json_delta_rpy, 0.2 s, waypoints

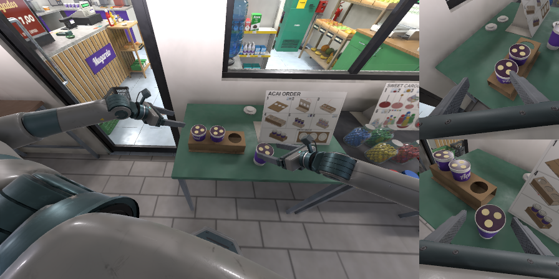R 577 -96 135, 50 58 -64, 76 -65 0, 108. L 557 372 196, 66 -39 -64, -51 -86 0, 97. Base. Head 21 50. Camera 126 29 671, 59 23 -77, 36 -93 0

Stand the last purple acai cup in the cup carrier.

{"right": {"position": {"x": 10.4, "y": 6.5, "z": -17.7}, "rotation": {"roll": -0.5, "pitch": -0.1, "yaw": -0.5}}, "left": {"position": {"x": -0.1, "y": 0.1, "z": 0.0}}}
